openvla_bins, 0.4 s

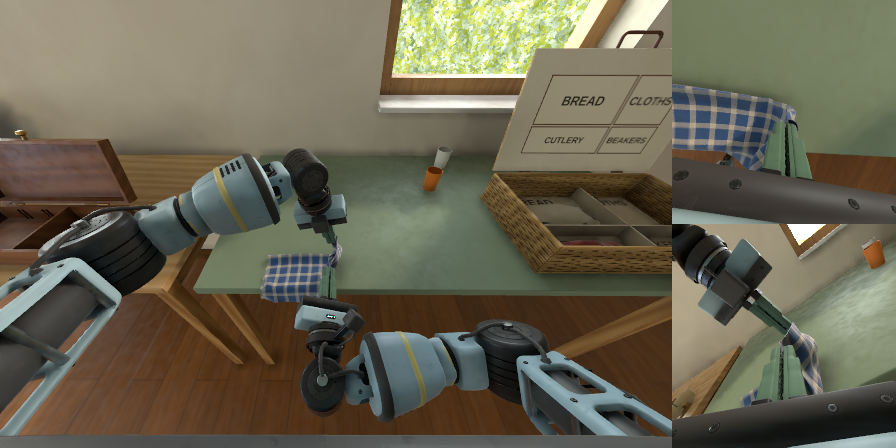R -17 112 503, 1 -70 71, 93 27 25, 2. L -13 35 573, 22 63 74, 98 -14 -17, 2. Base. Head 0 45. Camera 530, 0 -71 -70

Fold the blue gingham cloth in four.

128 128 128 128 128 128 9 128 128 128 128 128 128 0 128 133 128 128 128
